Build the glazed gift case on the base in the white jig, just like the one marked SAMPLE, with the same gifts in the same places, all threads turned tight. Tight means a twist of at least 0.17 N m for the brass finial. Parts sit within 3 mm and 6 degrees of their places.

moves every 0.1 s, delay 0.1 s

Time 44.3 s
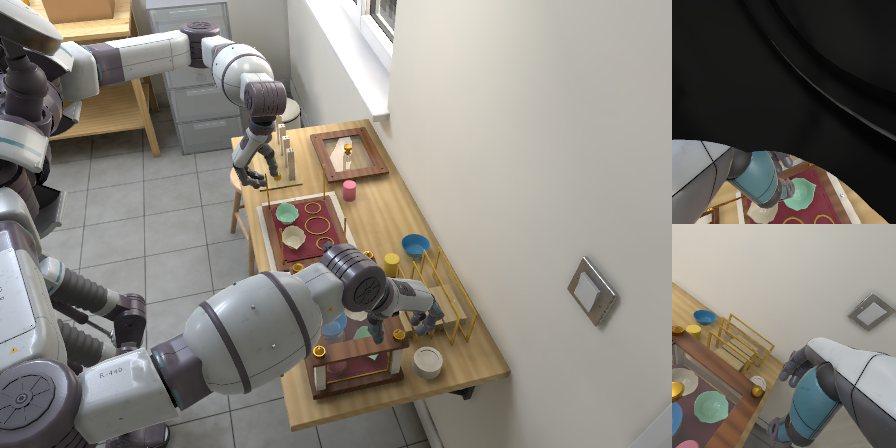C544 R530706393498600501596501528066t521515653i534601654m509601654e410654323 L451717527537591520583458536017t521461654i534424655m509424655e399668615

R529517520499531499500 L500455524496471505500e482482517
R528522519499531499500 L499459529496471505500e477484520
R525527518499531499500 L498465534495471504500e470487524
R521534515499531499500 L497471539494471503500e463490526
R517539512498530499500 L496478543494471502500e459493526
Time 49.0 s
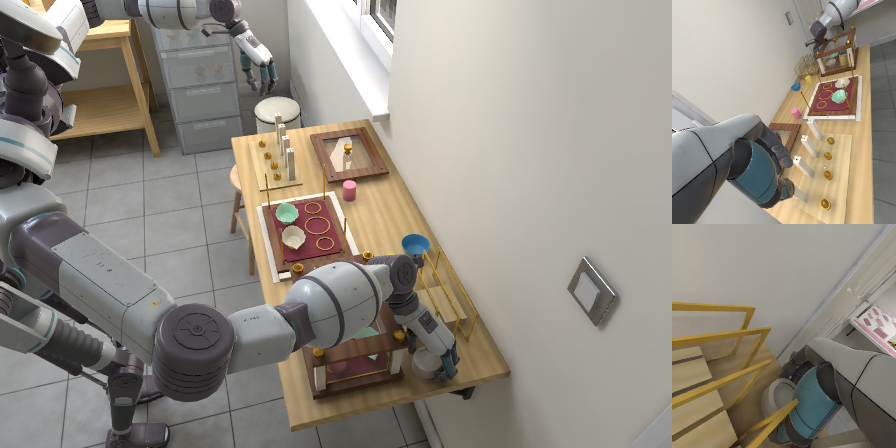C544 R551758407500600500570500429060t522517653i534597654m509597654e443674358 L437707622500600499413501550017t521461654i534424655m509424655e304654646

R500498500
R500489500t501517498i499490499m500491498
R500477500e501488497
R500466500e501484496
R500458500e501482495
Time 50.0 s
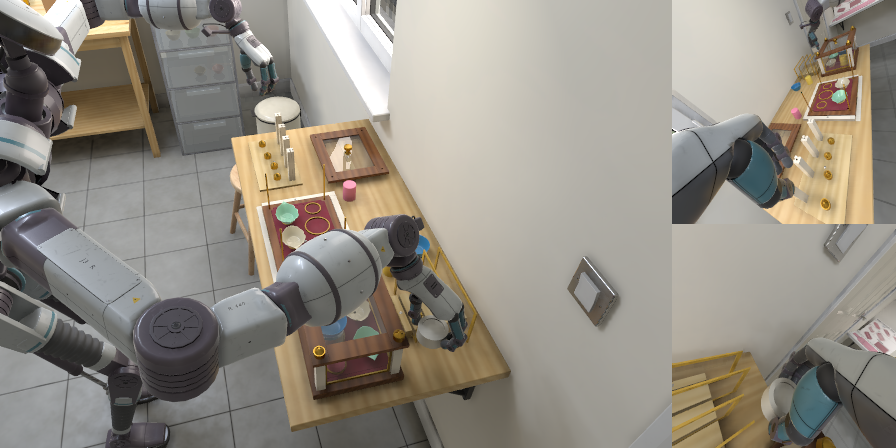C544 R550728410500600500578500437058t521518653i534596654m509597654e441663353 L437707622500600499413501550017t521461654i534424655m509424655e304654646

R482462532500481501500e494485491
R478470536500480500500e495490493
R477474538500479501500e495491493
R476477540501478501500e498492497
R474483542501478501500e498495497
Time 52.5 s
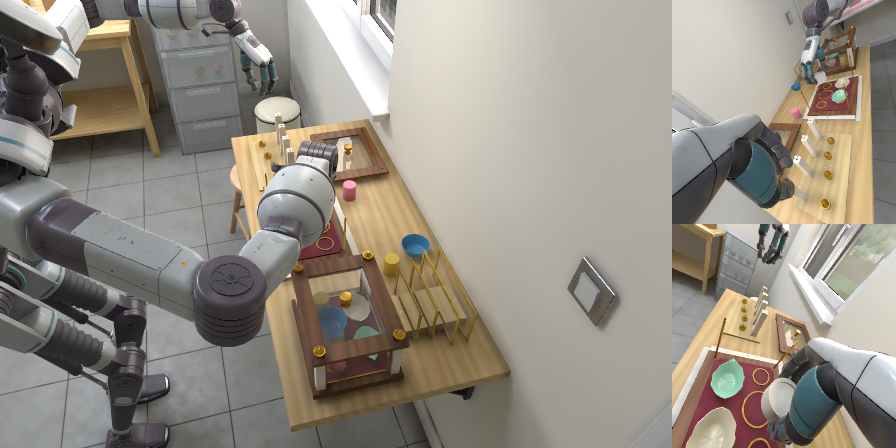C544 R487733514500600500515500599058t521518653i534596654m509597654e455668379 L437707622500600499413501550017t521461654i534424655m509424655e304654646

R496538506501489500500
R498527502501494500500
R500514500
hold
hold
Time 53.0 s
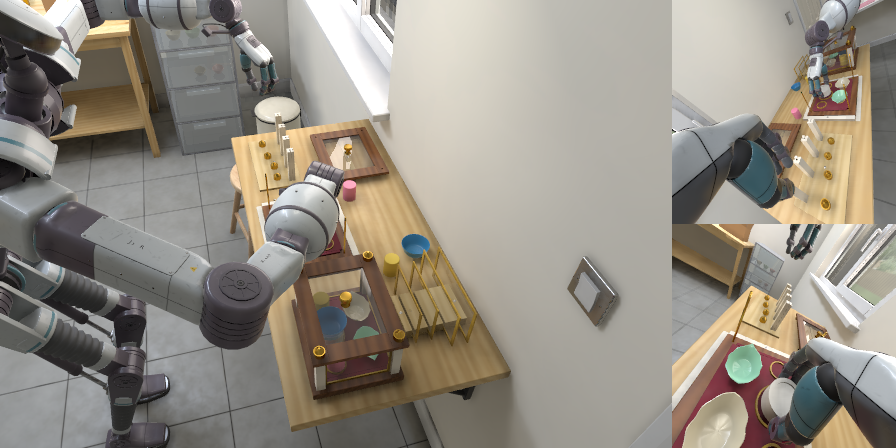C544 R486749517500600500500500600058t521518653i534596654m509597654e455678384 L437707622500600499413501550017t521461654i534424655m509424655e304654646

hold
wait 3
R499503499499500501500
R499505499499500502500
R499506499
R500505500
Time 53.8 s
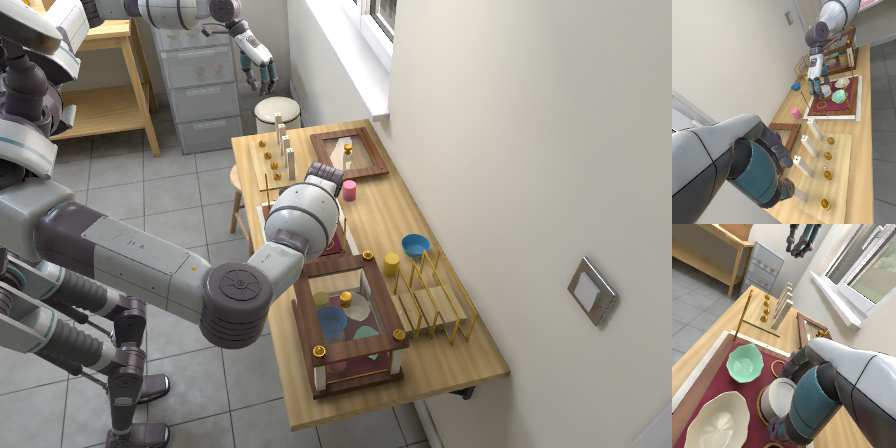C544 R486750516498600500501500600058t521518653i534596654m509597654e455679385 L437707622500600499413501550017t521461654i534424655m509424655e304654646

R500505500
R500504500
hold
hold
R500501500t500513498i499493499m500494499
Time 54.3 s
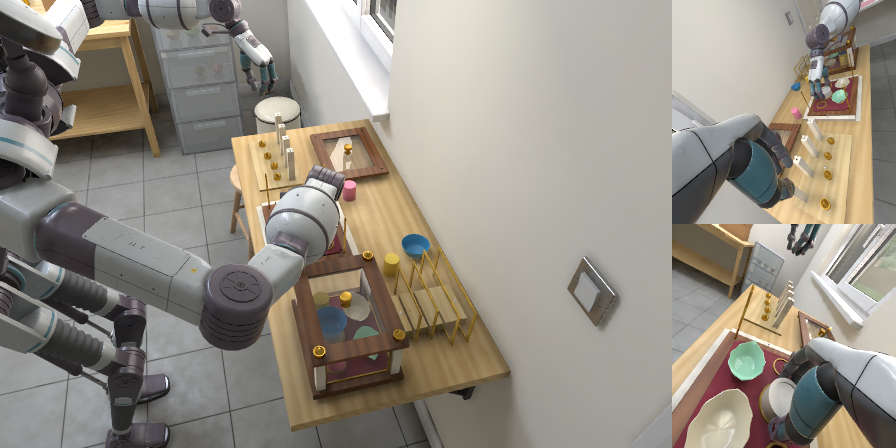C544 R486752516498600500501500600058t521518653i534596654m509597654e455680385 L437707622500600499413501550017t521461654i534424655m509424655e304654646

Rt500504500i500498500m500498500
Rt500499500i500501500m500501500
hold
Ri500501500m500501500
Rt500499500i500501500m500501500
Rt500497500i500503500m500503500
Rt500493500i500507500m500507500
Rt500493500i500508500m500508500
hold
Rt500498500m500502500
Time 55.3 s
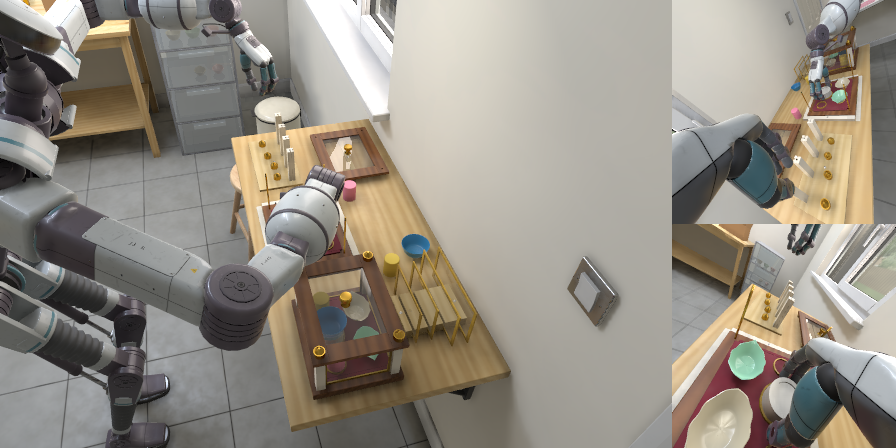C544 R486752516498600500501500600073t521511653i534604654m509605654e455680385 L437707622500600499413501550017t521461654i534424655m509424655e304654646

hold
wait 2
R500489500t500504500i500496500m500497500e502491500
R500477500t500508500i500495500m500493500
R501465501500504500500t500510500i500495500m500495500
R502460503499509500500t500504500i500495500m500495500
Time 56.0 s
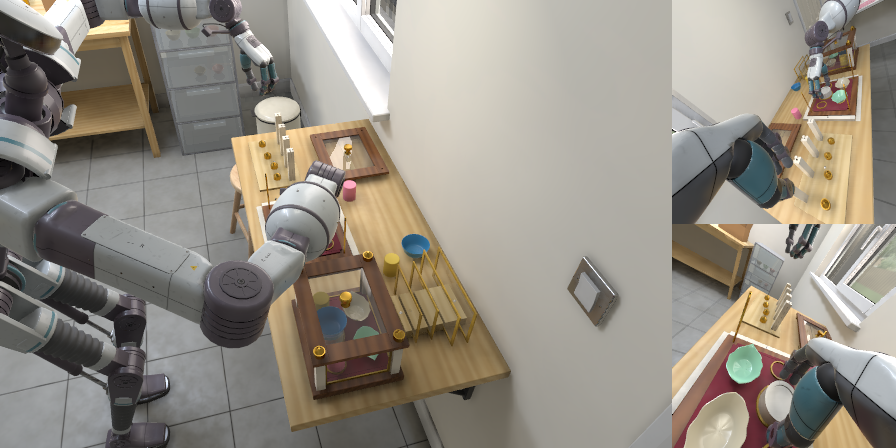C544 R486747516498600500501500600071t521512653i534604654m509604654e455677384 L437707622500600499413501550017t521461654i534424655m509424655e304654646

R507455510500514500500t500503500i500495500m500495500e506474502
R511458517500516500500t500499500i500499500m499500500e508474510
R516471527500517500500t501504500i500499500m500499500e510482522
R521484536500518499500t501500500i500499500m500499500
R524501540500519499500i500499500m500499500
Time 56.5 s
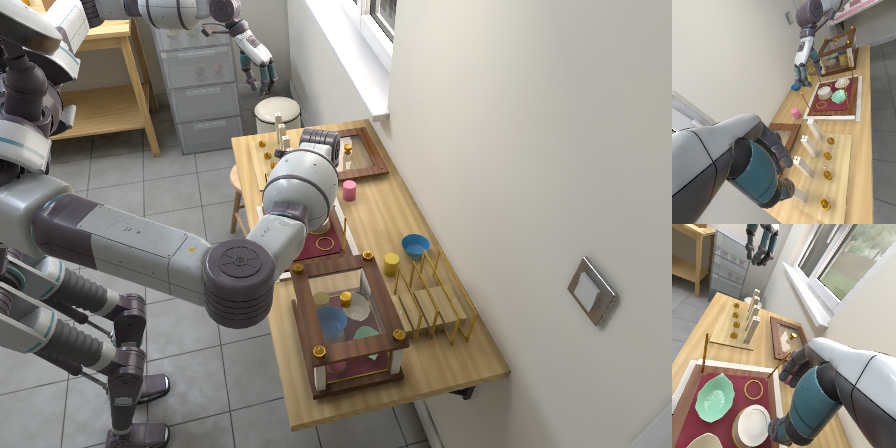C544 R490726523498600500525501597061t521517653i534599654m509599654e459666388 L437707622500600499413501550017t521461654i534424655m509424655e304654646

R525511541500519499500t500505500i500496500m500497500
R523521539500519499500t500501500i500499500m500499500e507508544
R522524537500518498500t500503500i500499500m500498500
R520526534500517497500t500499500m500500501
R518527531500515498500m500500501
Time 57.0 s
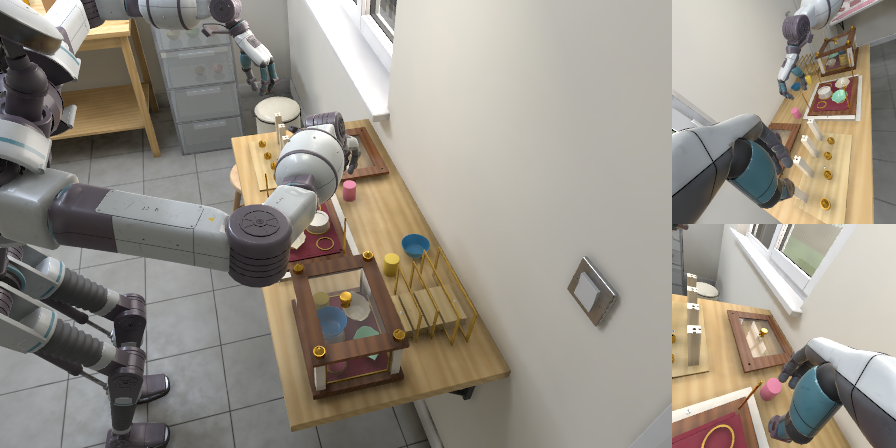C544 R503732544497600500557502582055t522520653i534596654m509596654e463668411 L437707622500600499413500550017t521461654i534424655m509424655e304654646

R514524524500511498500m500501500
R510518517500507498500m500500499
R505510509
hold
hold
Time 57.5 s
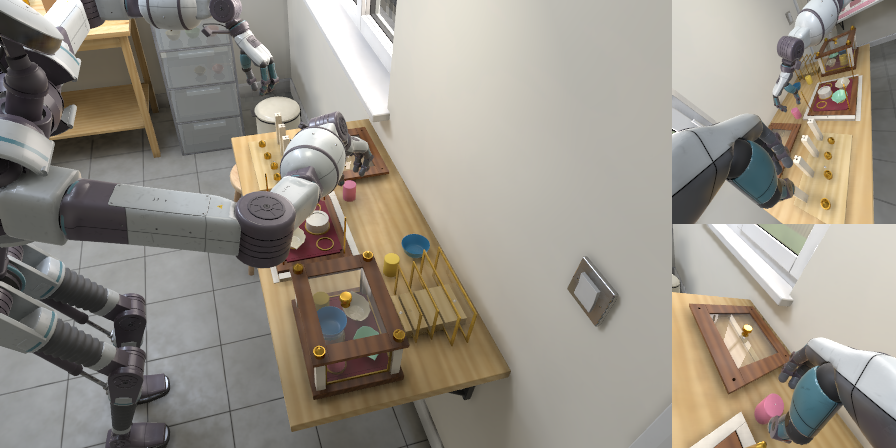C544 R510742556499600500571501570056t522520653i534596654m509596654e463674426 L437707622500600499413501550017t521461654i534424655m509424655e304654646

hold
hold
R500501500
hold
hold
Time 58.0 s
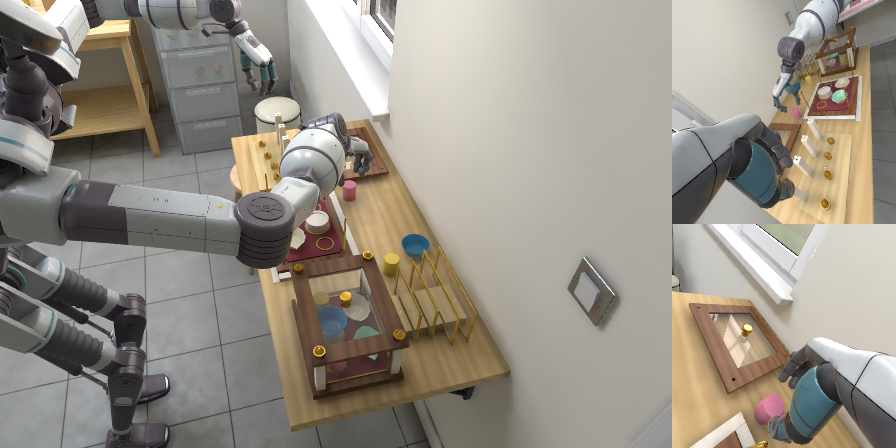C544 R510743556500600500571500570056t522520653i534596654m509596654e463674426 L437707622500600499413501550017t521461654i534424655m509424655e304654646

hold
R499507500e500500501
R499515500e499504501
R499519500e498509502
R500519500e498510502
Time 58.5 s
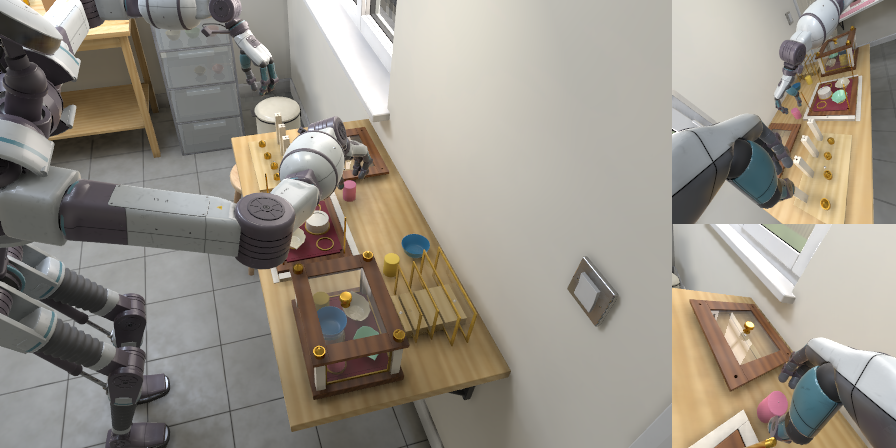C544 R509747555499600500571501571056t522520653i534596654m509596654e463675426 L437707622500600499413501550017t521461654i534424655m509424655e304654646

R500517500e498509502
R500516500e498508501
R500509500
hold
hold
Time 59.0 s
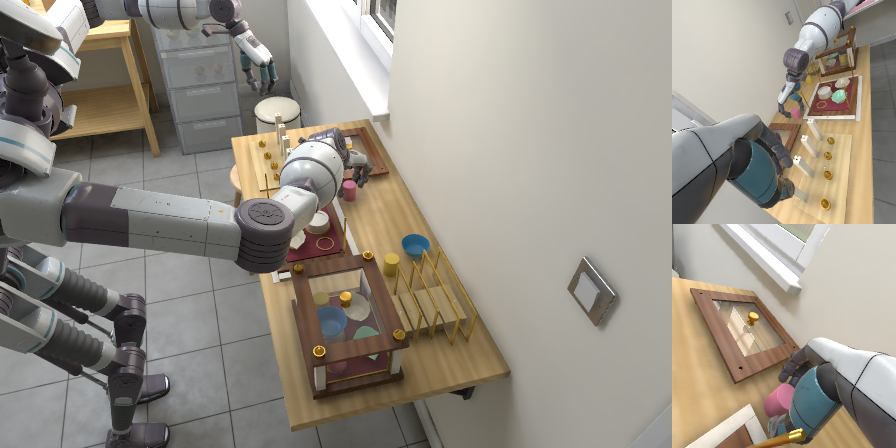C544 R510754556500600500571501570056t522520653i534596654m509596654e462679427 L437707622500600499413501550017t521461654i534424655m509424655e304654646

Rt500502500i500498500m500499500
Rt500505500i500495500m500496500
hold
Rt500504500i500495500m500496500
Rt499504500i500495500m500496500
Rt499504500i500495500m500496500
Rt500504500i500495500m500496500
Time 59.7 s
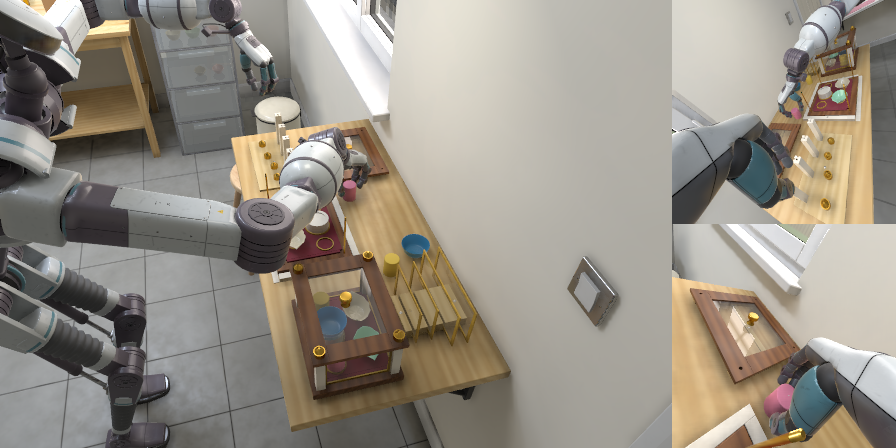C544 R510754556500600500571500570045t522525653i534590654m509591654e462679427 L437707622500600499413501550017t521461654i534424655m509424655e304654646

Rt500504500i500495500m500496500
Rt500504500i500495500m500496500
Rt500500499i500499500m500496500
Rt500499500i500501500m500496501
Rt500501500i500499500m500501501
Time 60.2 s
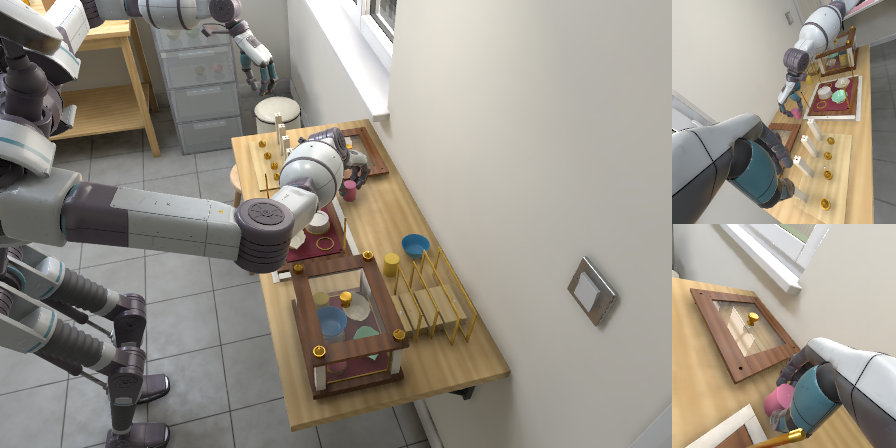C544 R510754556500600500571500570035t521529654i534584655m509585654e462679427 L437707622500600499413501550017t521461654i534424655m509424655e304654646

Rt501509499i499496499m500499499
Rt501514498i499493499m500497498
R500498500t501509498i499496499m500497498
R500489500500501500500t501509498i499495499m500496499
R500477500500503500500t501510498i499494499
R499464499500506500500t501511498i499493499m500495499
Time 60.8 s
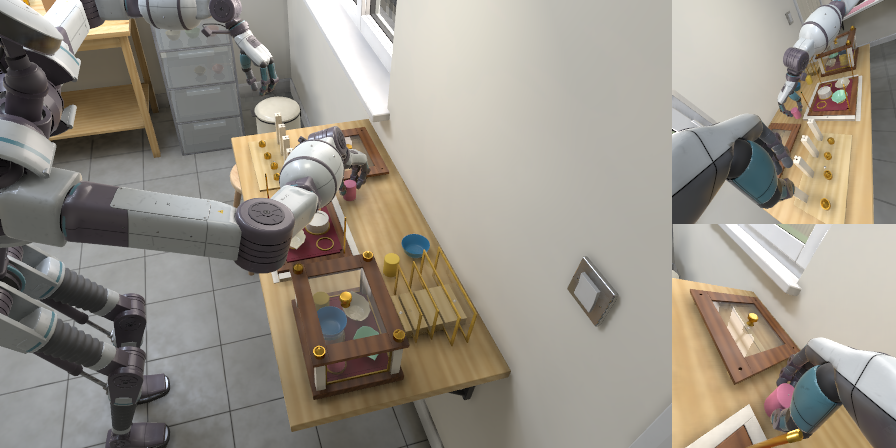C544 R510752556500600500571500570033t521531653i534584655m509585654e462679427 L437707622500600499413501550017t521461654i534424655m509424655e304654646

R497455497500508500500t501512497i499493498e505477496
R494451495500510500500t501514497i499492498m500494498e505473495
R491449494500512500500t501516497i499491498e504472496
R488450492500513500500i499491498m499493498e503473495
R484452488499513501500e503474494
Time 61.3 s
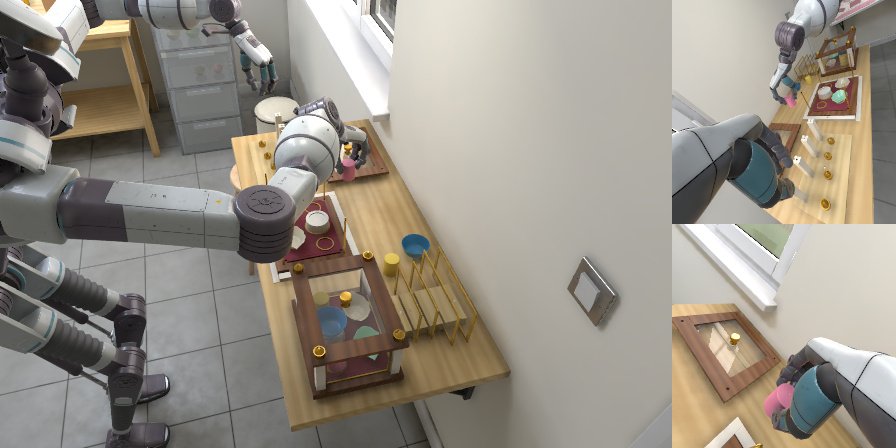C544 R507729554500600501582500558033t521531653i534584655m509584654e464667424 L437707622500600499413501550017t521461654i534424655m509424655e304654646

R479457484499514501500t501516496e502476492
R474461481499514500500e501479491
R469475477499514500500e500485488
R465495473499515501500e500495487
R468519477499514501500e500508492
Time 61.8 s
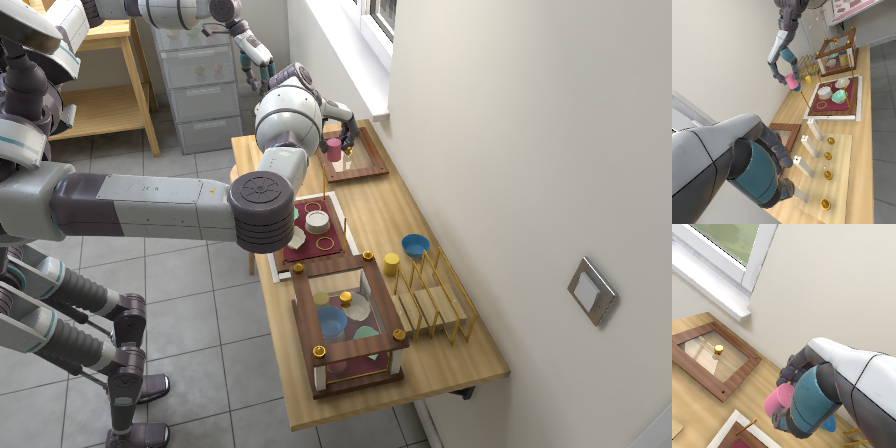C544 R495708544500600501594499535032t521531653i534584655m508584654e465656418 L437707622500600499413501550017t521461654i534424655m509424655e304654646

R476537482499514501500e499519498
R484548488499513501500e498525504
R489551493499512501500e497527509
R492553496499511501500e497529511
R495548498499510500500e497527511
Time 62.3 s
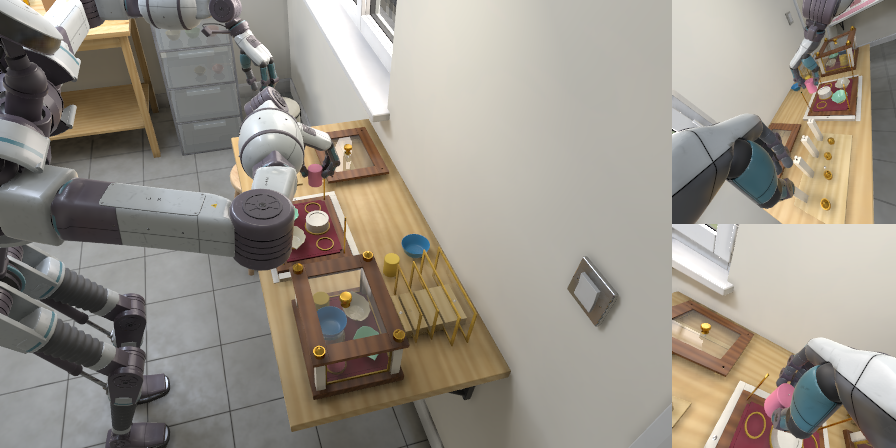C544 R483726536500600501599500511032t521531653i534584655m508584654e464666417 L437707622500600499413501550017t521461654i534424655m509424655e304654646

R497539499499507500500e497522509
R499527499499504500500e497514506
R500514499
hold
hold
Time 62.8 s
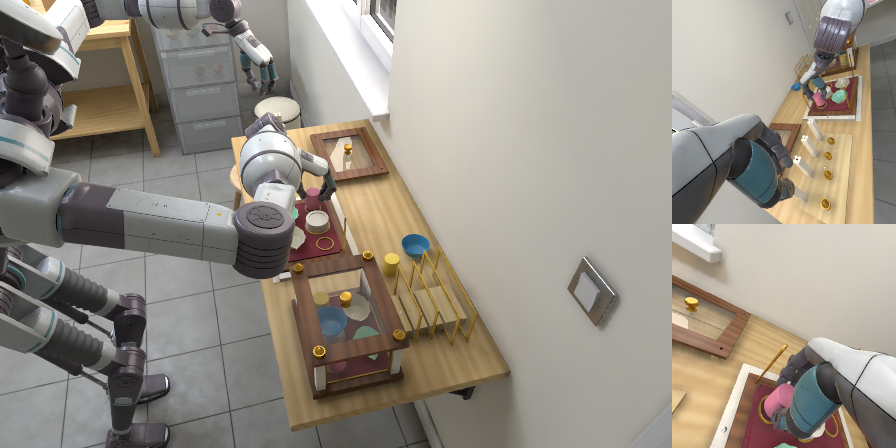C544 R482744535499600500600501499032t521531653i534584655m508584654e463676421 L437707622500600499413501550017t521461654i534424655m509424655e304654646

hold
hold
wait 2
R499502500502500499500
R498505500504500499500
R498506499
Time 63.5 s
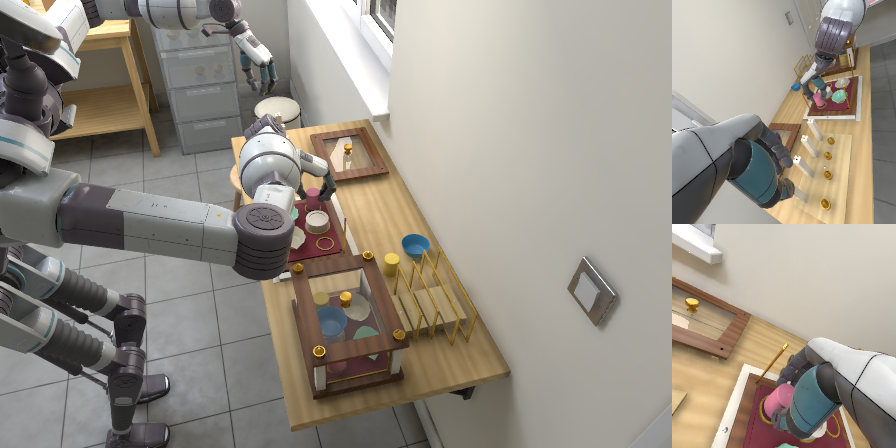C544 R482745535500600501600500499032t521531653i534584655m508584654e462676420 L437707622500600499413501550017t521461654i534424655m509424655e304654646

R500505499
R501505500
R500505500
hold
R500501500
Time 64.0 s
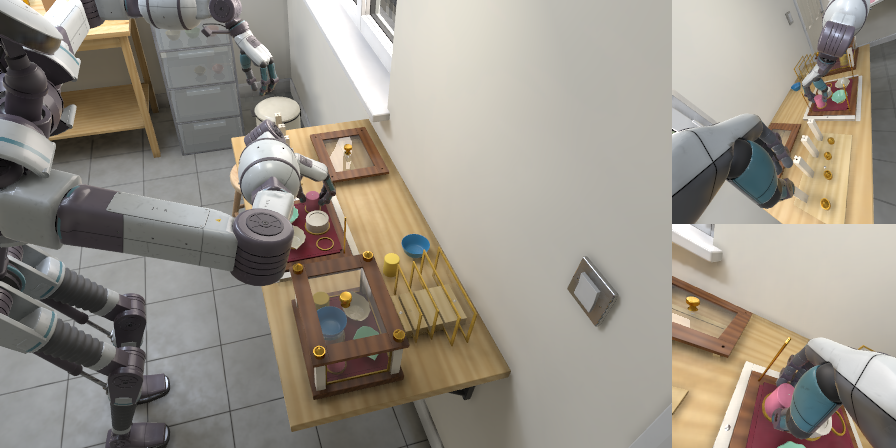C544 R482748535500600503600500499032t521531653i534584655m508584654e462679419 L437707622500600499413501550017t521461654i534424655m509424655e304654646

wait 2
Rt501511497i499493498m500495498
Rt500504499i500498499m500498499
Rt500499500i500501500m500501500
hold
Ri500501500m500501500
Rt500499500i500501500m500501500
Rt500497500i500503500m500503500
Rt500493500i500508500m500508500
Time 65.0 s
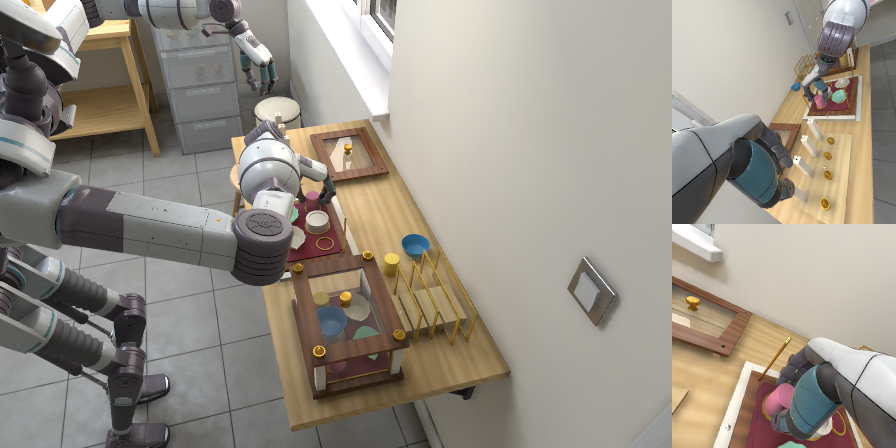C544 R482748535500600503600500499036t521529653i534586655m508586654e462679419 L437707622500600499413501550017t521461654i534424655m509424655e304654646

Rt500492500i500509500m500509500
Rm500506500
Rt501497500
hold
hold
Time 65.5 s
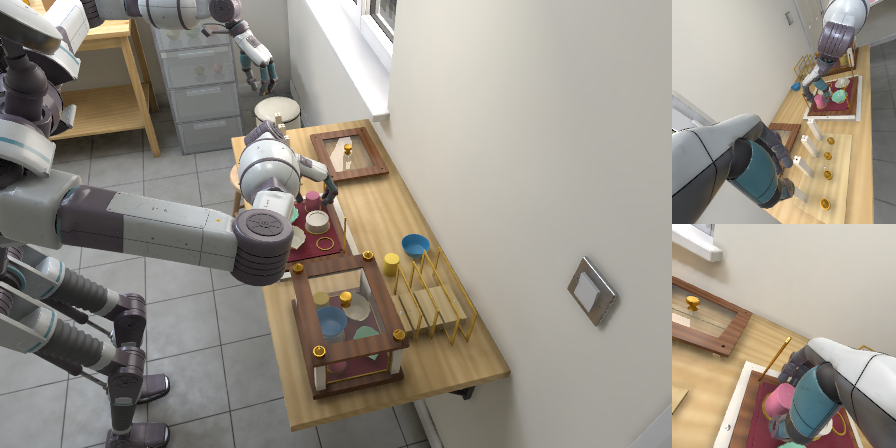C544 R482748535500600503600500499054t521521653i534595655m509595654e462679419 L437707622500600499413501550017t521461654i534424655m509424655e304654646

hold
R500487500t500499500i500501500m501501500
R501474499e503485498
R507463494500499500500e504477491
R514461487500498500500e504476482
R523464477499497500500e502477472
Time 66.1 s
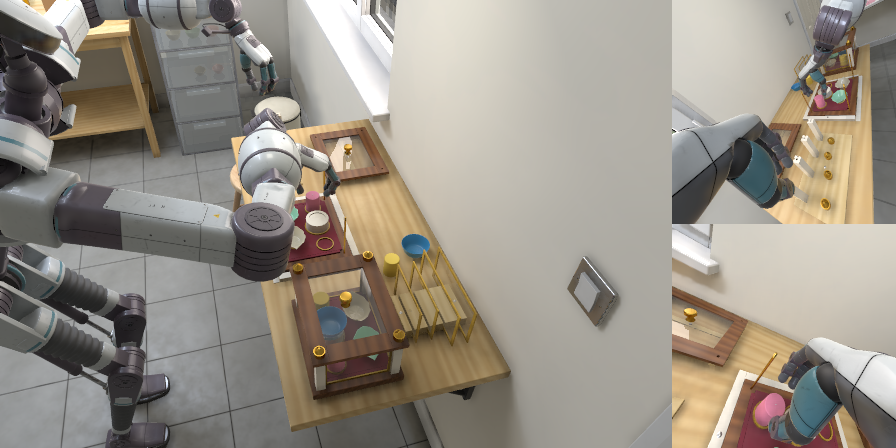C544 R484736533501600503600499500055t521520653i534596655m509596654e463673417 L437707622500600499413501550017t521461654i534424655m509424655e304654646

R530471469499496500500e499480465
R535477465500496501500e496483461
R536484464500495501500e495486462
R537489463499495500500
R538492462499495500500
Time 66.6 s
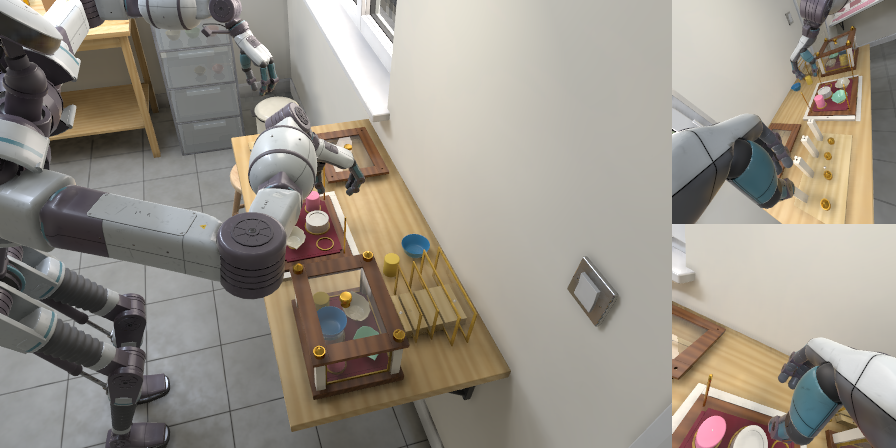C544 R500723516500600502600500508055t521520653i534596655m509596654e462663399 L437707622500600499413501550017t521461654i534424655m509424655e304654646

R538495462500496500500
R538499461500496500500e490496468
R537505462500495500500e490497471
R538508462500495500500e490500474
R536517463500496500500e491505478
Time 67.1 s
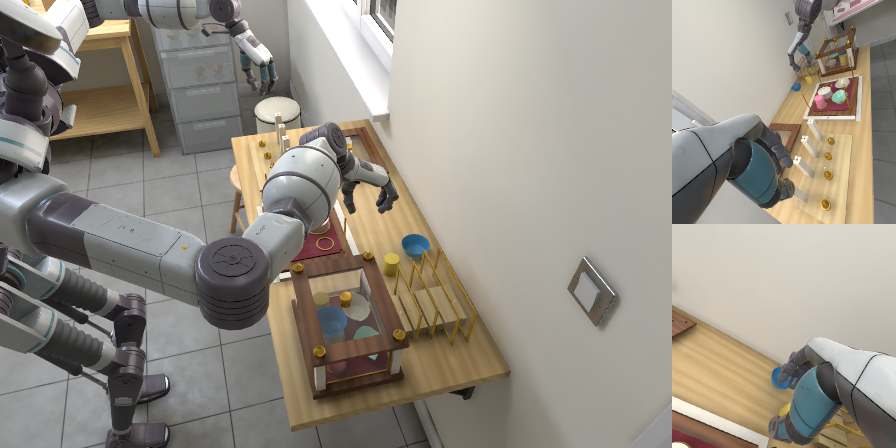C544 R520722495499600501598500517055t521520653i534596655m509596654e457661382 L437707622500600499413501550017t521461654i534424655m509424655e304654646

R534522466500496499500e492508482
R528531472500496499500e493512487
R522536477500497499500
R512535486500498500500
R505528494500498500500
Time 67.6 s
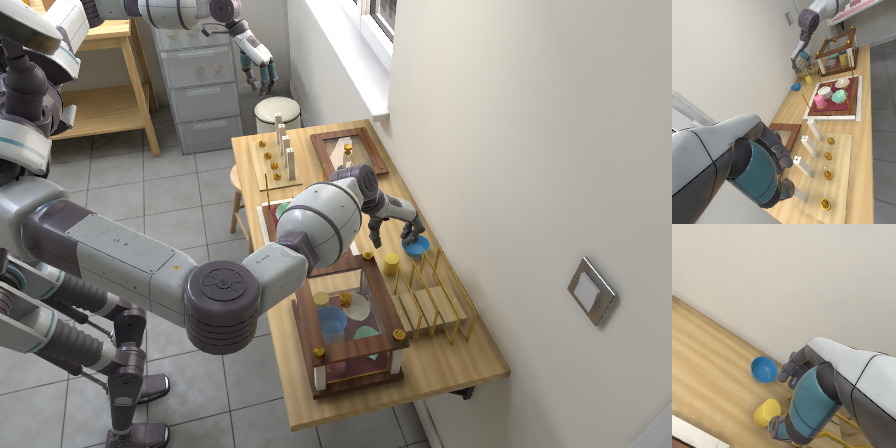C544 R536737480499600500597501524055t521520653i534596655m509596654e453666374 L437707622500600499413501550017t521461654i534424655m509424655e304654646

R501515500500499499500
hold
hold
hold
hold
